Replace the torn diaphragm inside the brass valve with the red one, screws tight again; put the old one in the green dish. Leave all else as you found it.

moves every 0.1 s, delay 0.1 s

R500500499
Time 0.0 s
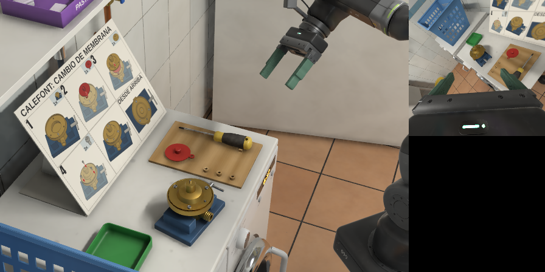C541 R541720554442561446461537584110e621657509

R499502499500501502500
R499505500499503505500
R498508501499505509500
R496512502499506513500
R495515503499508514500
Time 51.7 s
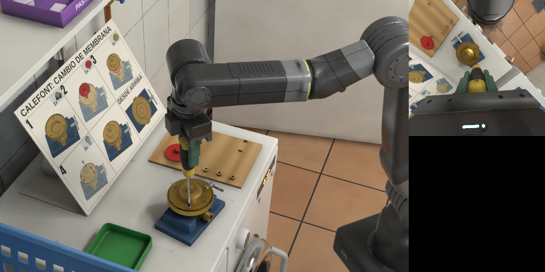C541 R493730500500600501564500423031e585664501

R501501500499439500500
R501501499499439500500
R501501499499440500500
R501501499499440500500
R501501500499439500500
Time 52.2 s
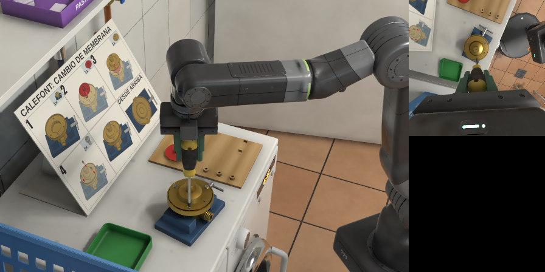C541 R493730501500600501597500524031e585664501

R501501500499439500500
R501501500499440500500
R501501499500440499500
R501501499500444499500
R501501500499465500500
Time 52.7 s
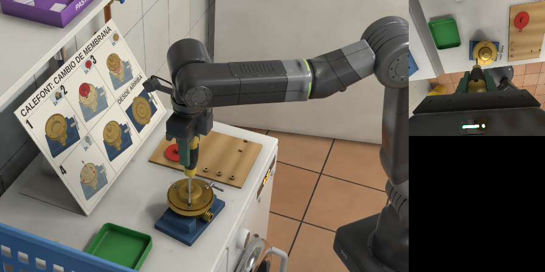C541 R493730501500600501521499598031e585664501

R501501500499487500500
hold
hold
R501498500
R501495500500503500500
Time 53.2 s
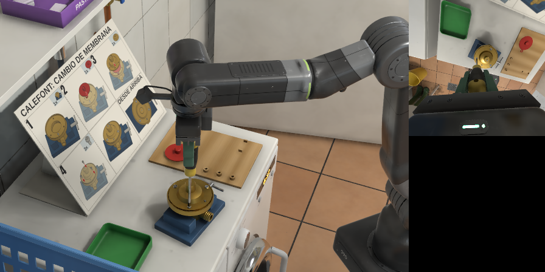C541 R493730501500600501501499600031e586664501

R501494500500524500500
R502497500500547500500
R502499500500557500500
R502499500500559500500
R501499500500559500500
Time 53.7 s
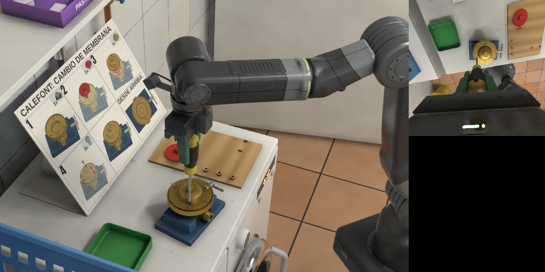C541 R493729501500600500565500576031e586664501

R501499500500559500500
R502499499500559500500
R502499499500560500500
R502499499500560500500
R501499500500559500500
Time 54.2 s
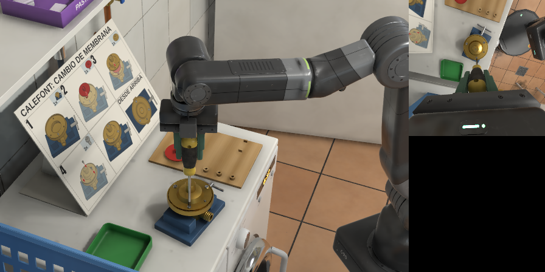C541 R493729500500600500597500474031e586664501

R501499500500559500500
R501499499500559500500
R501499499500559500500
R501499499500559500500
R501499500500560500500
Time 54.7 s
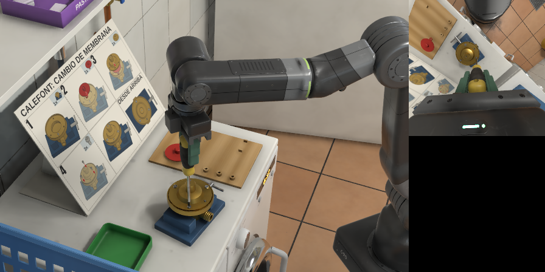C541 R493729500500600500519500402031e586664501

R501499500500560500500
R500499500500559500500
R500499500500559500500
R501499500500559500500
R501499500500559501500
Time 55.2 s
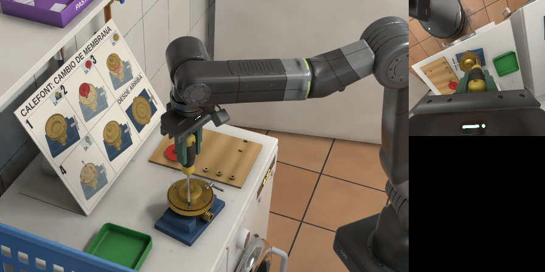C541 R493729500500600500420500440031e585664501

R501499501500559501500
R501500501500555500500
R501503500500535500500
R501505500500509500500
R502503500500477500500
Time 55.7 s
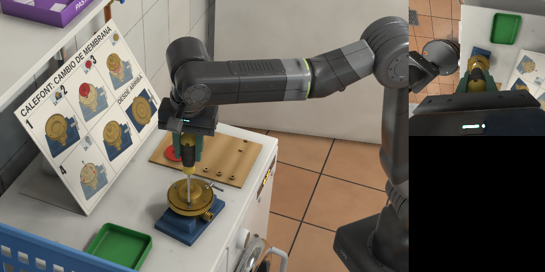C541 R493730500500600500402500522031e585664501

R501502499500452500500
R501502499500442500500
R501501500500441500500
R501501500500440500500
R501501500500440500500
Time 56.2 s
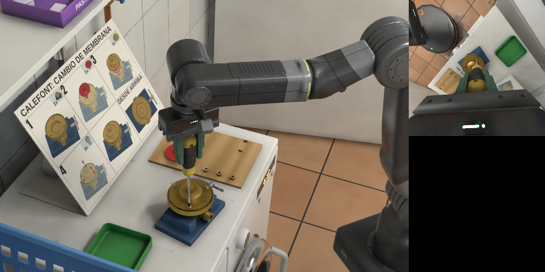C541 R493730500500600500423500436031e585664501

R501501500500440500500
R501501500499440500500
R501501499499440500500
R501501499500440500500
R501501499500440501500
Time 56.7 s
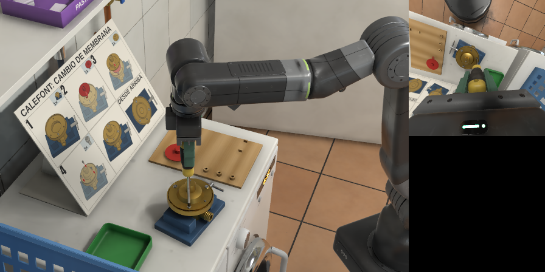C541 R493730500500600500524500403031e585664501

R501501500499440500500
R501501500499440500500
R501501499499440500500
R501501499499440500500
R501501499499440500500
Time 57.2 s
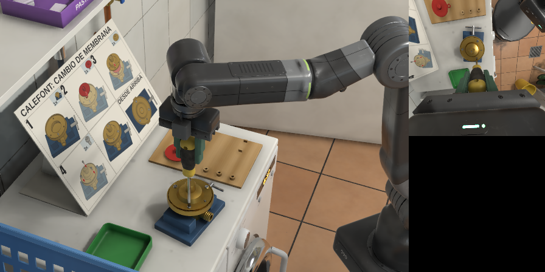C541 R493730501500600501600500491031e585664501

R501501500499440500500
R501501500499440500500
R501501500499440499500
R501501499500440499500
R501501499500440500500
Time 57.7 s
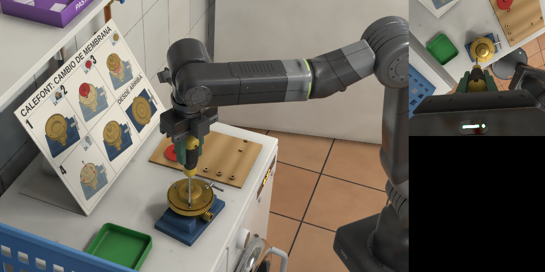C541 R493730501500600501560500580031e585664501

R501501500499444500500
R501501500499465499500
hold
hold
hold
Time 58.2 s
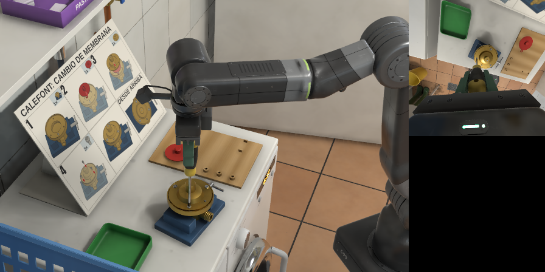C541 R493730501500600500501500600031e585664501

R501498500
R501495500500504500500
R501494500500524500500
R502497500500547500500
R502499500500557500500
R502499500500559500500
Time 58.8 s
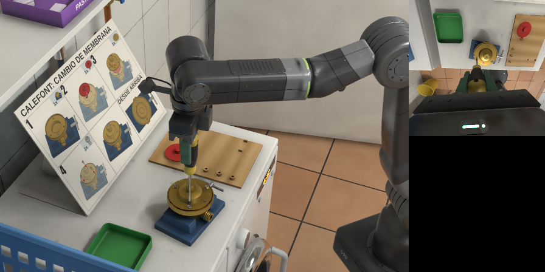C541 R493729501500600500546500589031e585664501

R502499500500559500500
R502499500500559500500
R502499500500559500500
R501499499500560500500
R501499499500560500500
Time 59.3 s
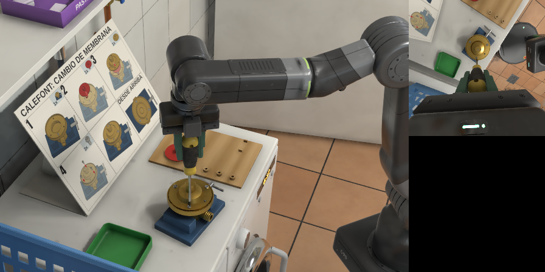C541 R494729501500600500600500497031e586664501

R501499499500559500500
R502499499500559500500
R501499499500559500500
R501499500500559500500
R501499500500559500500
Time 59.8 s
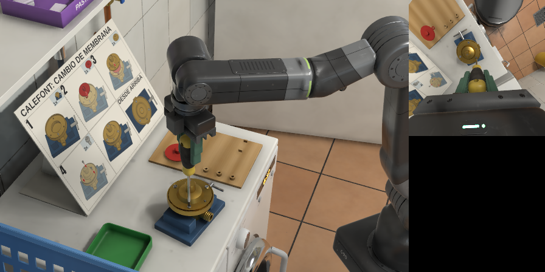C541 R493728500500600500541500409031e586664501

R501499500500560500500
R501499499500560500500
R500499499500559500500
R500499500500559500500
R501499500500559500500
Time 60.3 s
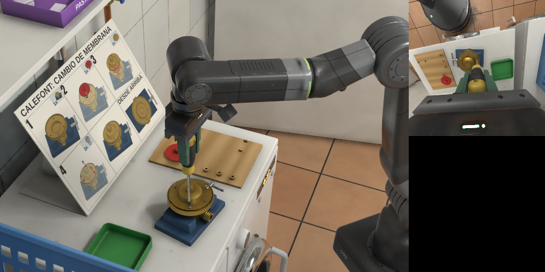C541 R493728500500600500435500424031e585664501

R501499500500559500500
R501499500500559501500
R500500501500556501500
R501502501500535500500
R501505500500508500500
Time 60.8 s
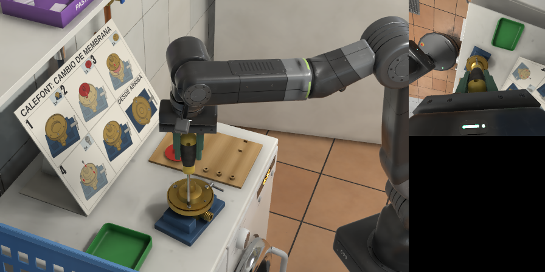C541 R493729500500600500402500519031e585664501

R502504500500477500500
R501502499500453500500
R501501499500442500500
R501501500500440500500
R501501500499440500500
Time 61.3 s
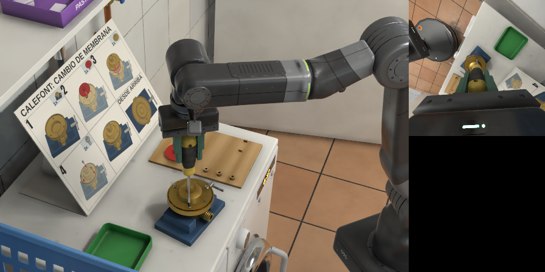C541 R493730500500600500411500455031e585664501

R501501500499440500500
R501501499500440501500
R501501499500440501500
R501501499499439500500
R501501500499439500500
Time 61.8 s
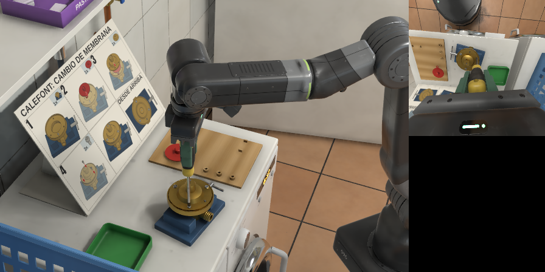C541 R493730500500600500501500400031e585664501

R501501500499440500500
R501501499499440500500
R501501499499440500500
R501501499499440500500
R501501500499440500500
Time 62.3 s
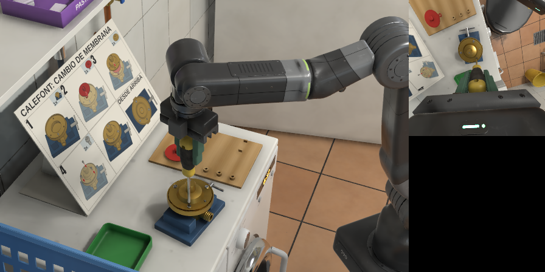C541 R493730501501600500591500458031e585664501

R501501500499439500500
R501501500499439500500
R501501499499440500500
R501501499499440500500
R501501500499440500500
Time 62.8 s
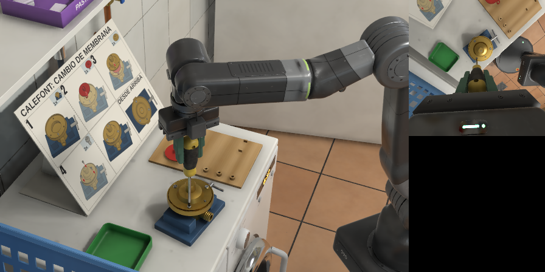C541 R493730501500600501577499564031e585664501

R501501500499440500500
R501501499500444500500
R501501499500464500500
hold
hold
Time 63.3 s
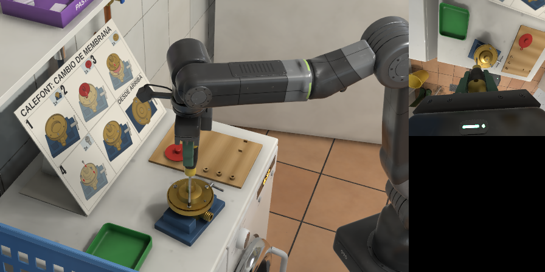C541 R493730501500600501501499600031e586664501

hold
hold
R501498500
R500495500500503500500
R501494500500524500500
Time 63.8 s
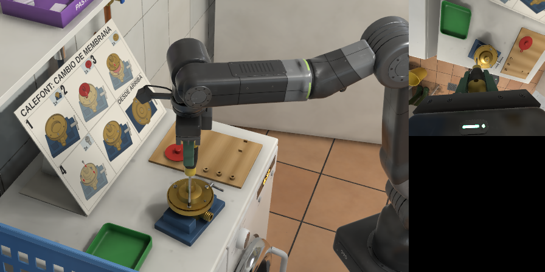C541 R493729501500600501501499600031e585664501

R502497500500547500500
R502499500500557500500
R502499500500559500500
R502499500500560500500
R502499500500559500500
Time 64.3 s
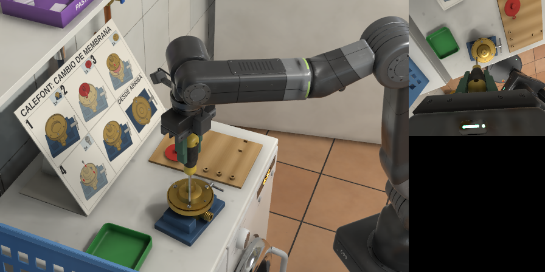C541 R493728501500600500580500560031e586664501

R502499500500559500500
R502499500500559500500
R501499499500559500500
R501499499500560500500
R501499499500560500500
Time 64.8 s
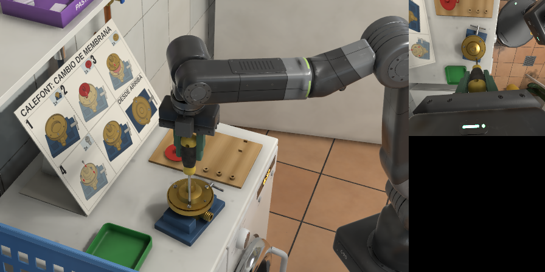C541 R493728501500600500589499454031e586664501

R501499499500559500500
R501499499500559500500
R501499499500559500500
R501499500500559500500
R501499500500559500500
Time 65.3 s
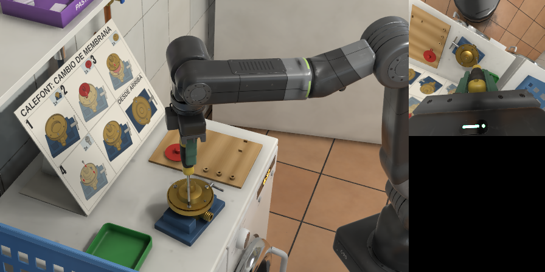C541 R493728500500600500486500401031e586664501

R500499500500560500500
R500499500500560500500
R501499500500559500500
R501499500500559501500
R501499500501559501500
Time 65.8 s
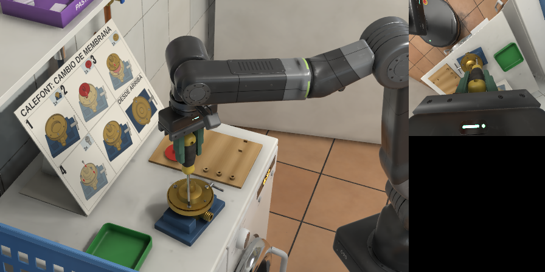C541 R493728500500600500409500459031e586664501

R501500500500555500500
R501503500500535500500
R501505501500508500500
R501503500500477500500
R501502499500453500500
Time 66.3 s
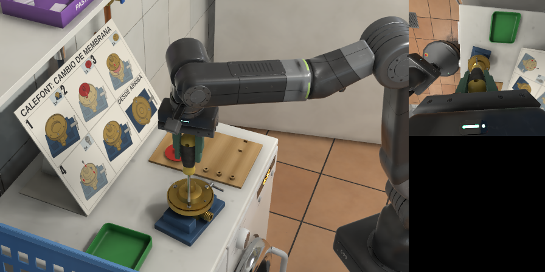C541 R493729500500600500401500516031e585664501

R501502499500442500500
R501501500499440500500
R501501500499440500500
R501501500500440500500
R501501499500440501500
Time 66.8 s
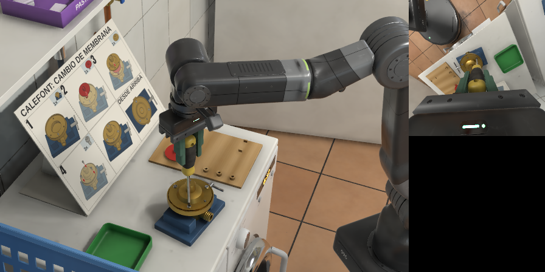C541 R493730500500600500439500421031e585664501

R501501500499440501500
R501501500499440500500
R501501499500440500500
R501501499500440500500
R501501500499440500500
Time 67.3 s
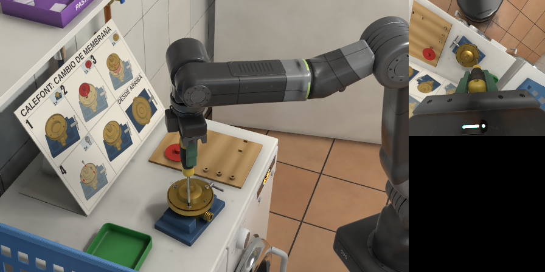C541 R493730500500600501545500411031e585664501

R501501500499440500500
R501501500499440500500
R501501499499439500500
R501501499499439500500
R501501500499440500500
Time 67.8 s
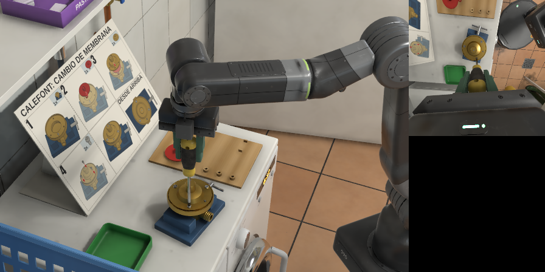C541 R493730501500600501599500513031e585664501

R501501500499440500500
R501501500499440500500
R501501499500440500500
R501501500500440500500
R501501500499444499500
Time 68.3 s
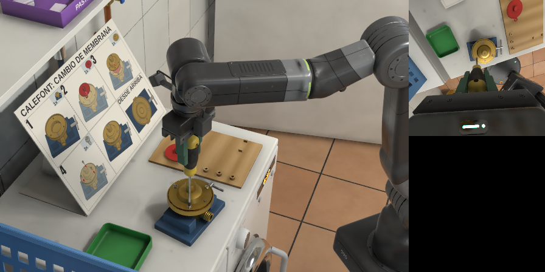C541 R493730501500600501542499591031e586664501

R501501500499465499500
R501501500500487500500
hold
hold
hold
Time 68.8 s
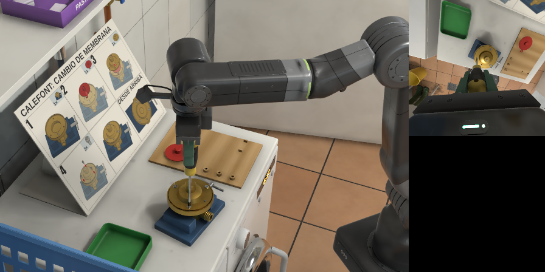C541 R493730501500600500500500600031e586664501

R501498500
R501495500500504500500
R501494500500523500500
R501497500500544500500
R502499500500554500500
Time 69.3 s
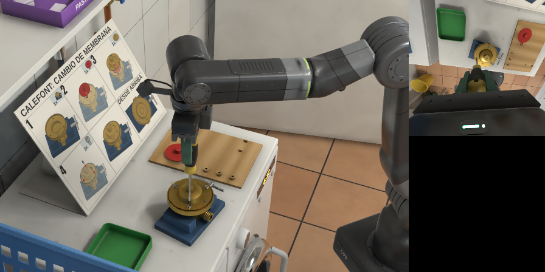C541 R493728501500600500534500594031e585664501

R502499500500555500500
R502499500500555500500
R502499500500555500500
R502499500500556500500
R502499499500556500500
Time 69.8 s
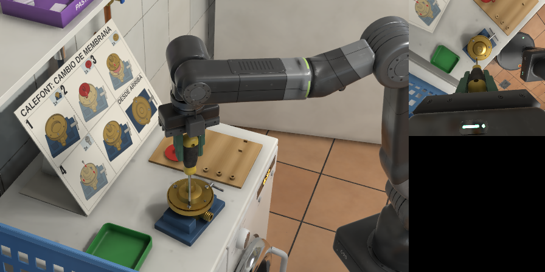C541 R493728501500600500599500517031e586664501

R502499499500555500500
R501499499500555500500
R501499500500556500500
R501499499500556500500
R501499499500556500500
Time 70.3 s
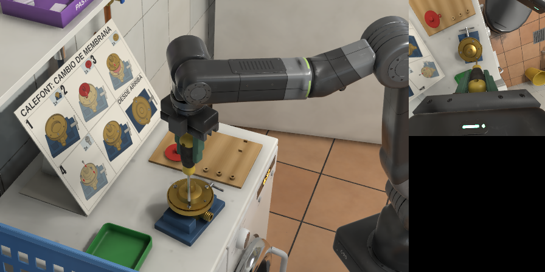C541 R493728500500600500555500417031e586664501

R501499499500555500500
R501499500500555500500
R501500500500552500500
R501503500500532500500
R501505500500507500500
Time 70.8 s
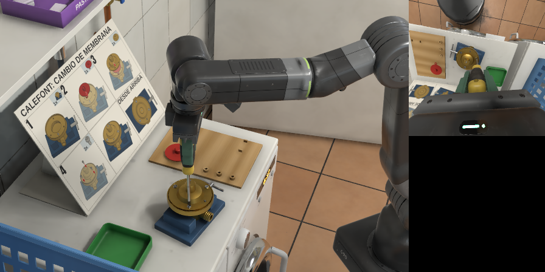C541 R493729500500600500479500402031e586664501

R501504500500479500500
R501502499499456500500
R501501499499446500500
R501501499499444500500
R501501499499444500500
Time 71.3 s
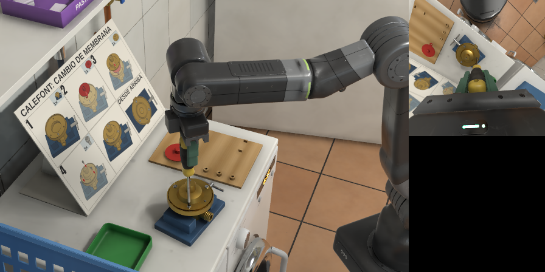C541 R493729500500600500550500413031e585664501

R501501499499444500500
R501501499499444500500
R502501500499444500500
R502501500499443500500
R501501500499443500500
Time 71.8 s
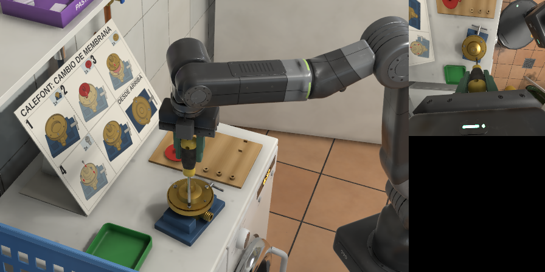C541 R493729501500600500599500511031e586664501

R501501500499444499500
R501501500500444499500
R501501499500444500500
R501501500499448500500
R501501500499467500500
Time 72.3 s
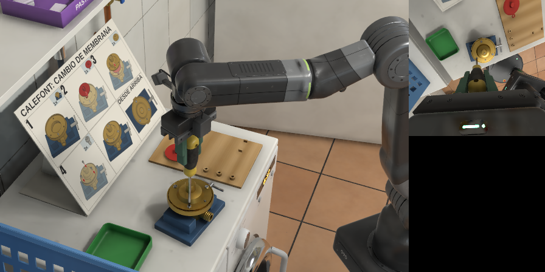C541 R493729501500600500552500585031e585664501

hold
R502501499500497500500
hold
hold
R501497500
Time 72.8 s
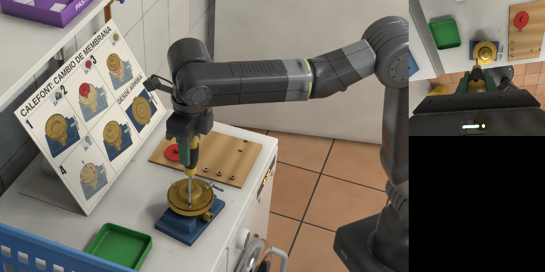C541 R493729501499600501542500591031e586663501

R500493500500504499500
R500491500500524499500
R500493500500545500500
R499495501500555501500
R498497501500556500500
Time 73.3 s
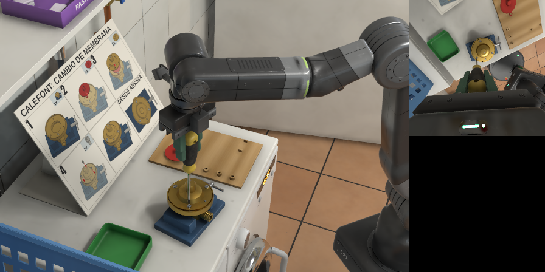C541 R493727501500600500584500554031e585664501

R496499501500556500500
R494500501500557500500
R493499502500557500500
R493499504500557500500
R493499505500557500500
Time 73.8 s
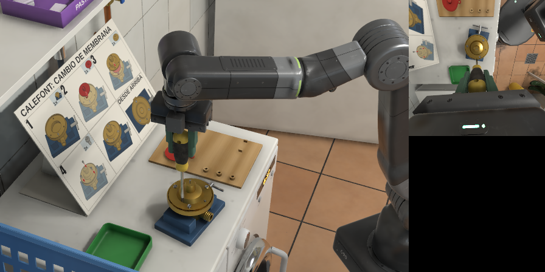C541 R489727502501600500587499451031e581665501

R493499506500556500500
R493499507500556500500
R494499508500557500500
R495499510500557500500
R496499510501557500500
